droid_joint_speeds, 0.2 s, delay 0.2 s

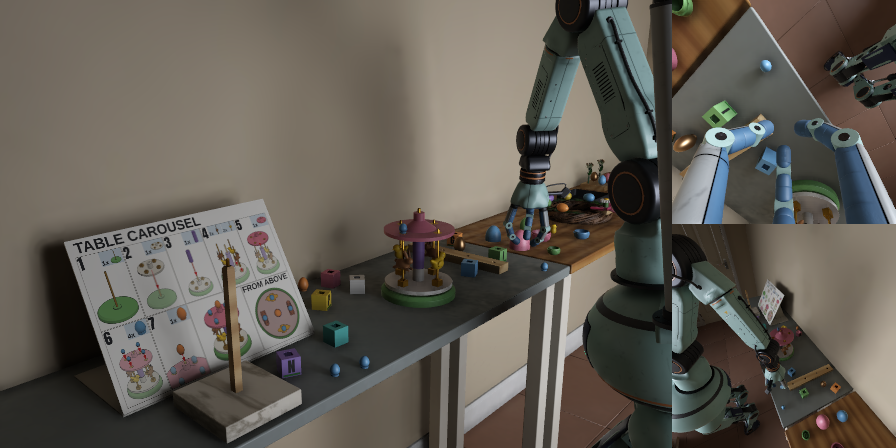R joints 43 16 131 12 22 -152, 260 -268 904, 6 -8 -99, -14 99 -9, 28, tips 0 -22 146, 19 11 146, -19 11 147. Torso joints 265. Base. Camera -99 1247 1354, 50 -83 -26, -86 -51 -2

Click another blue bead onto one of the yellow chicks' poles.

[0.28, 0.22, -0.05, 0.32, -0.18, -0.37, 0.80, 0.000, 0.000, 0.000, 0.000, 0.000, 0.000, 0.000, 0.000, 0.000, 0.000, 0.000, 0.000, 0.00]
